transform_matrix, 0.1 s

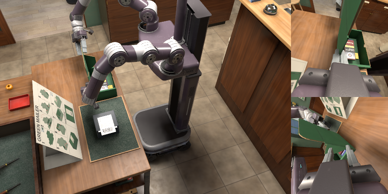R 496 -170 181, 8 82 -57, 61 -49 -62, 42. L 498 67 124, -11 -84 -54, -99 10 4, 6. Base. Camera 521 1119 1270, -20 -59 -78, -95 32 0
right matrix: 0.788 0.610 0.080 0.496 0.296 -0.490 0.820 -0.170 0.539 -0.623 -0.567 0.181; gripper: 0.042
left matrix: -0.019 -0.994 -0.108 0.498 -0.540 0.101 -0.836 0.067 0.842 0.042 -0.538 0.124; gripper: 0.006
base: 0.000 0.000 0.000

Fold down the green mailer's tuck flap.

right matrix: 0.929 0.362 0.072 0.504 0.152 -0.553 0.819 -0.169 0.336 -0.750 -0.569 0.199; gripper: 0.029
left matrix: -0.018 -0.995 -0.103 0.498 -0.546 0.096 -0.833 0.066 0.838 0.041 -0.544 0.120; gripper: 0.004
